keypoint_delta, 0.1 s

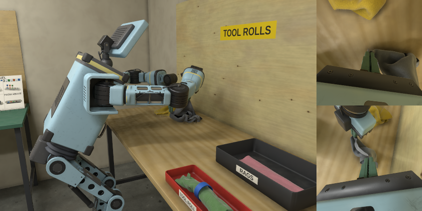R 182 337 1553, -12 83 55, 61 -37 70, 2. L 73 434 1632, 0 100 0, 98 0 -19, 2. Base. Camera 501, -1 24 97, 100 2 0

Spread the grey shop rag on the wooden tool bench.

R501495496498502498505498503 L502488502498500498500500504 B500500500
